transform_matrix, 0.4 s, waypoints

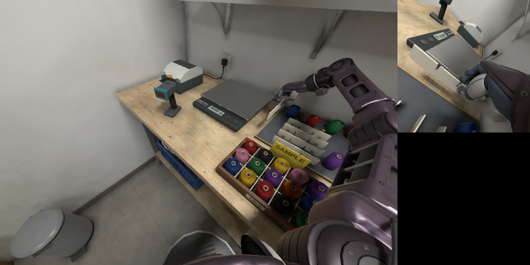R 511 -517 112, 8 4 -100, 88 48 9, 0, tips 13 34 103, 20 43 105, 5 44 105, -8 33 49, -18 34 44. Base. Camera 127 -25 459, 66 -18 -73, -27 -96 0
matrix: -0.478 0.875 0.075 0.511 0.879 0.476 0.044 -0.517 0.002 0.087 -0.996 0.112; gripper: 0.000; thumb: 0.013 0.034 0.103; index: 0.020 0.043 0.105; middle: 0.005 0.044 0.105; ring: -0.008 0.033 0.049; little: -0.018 0.034 0.044
base: 0.000 0.000 0.000

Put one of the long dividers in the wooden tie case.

matrix: -0.371 0.925 0.077 0.501 0.929 0.370 0.030 -0.451 0.000 0.083 -0.997 0.139; thumb: 0.017 0.062 0.087; index: 0.016 0.029 0.097; middle: 0.004 0.030 0.096; ring: -0.008 0.034 0.048
